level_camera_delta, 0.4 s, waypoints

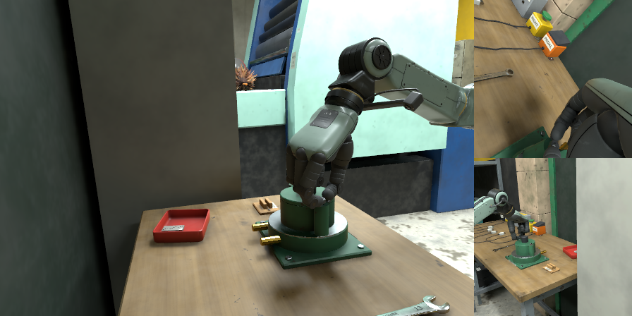R 130 197 514, -6 99 9, -77 1 -64, 2, tips 22 40 128, 24 70 130, 8 52 82, -13 49 73. Camera 1110, -1 21 98, 100 5 0

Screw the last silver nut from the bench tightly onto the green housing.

R499498499499458500498t500506498i501494498m500500500r500500501
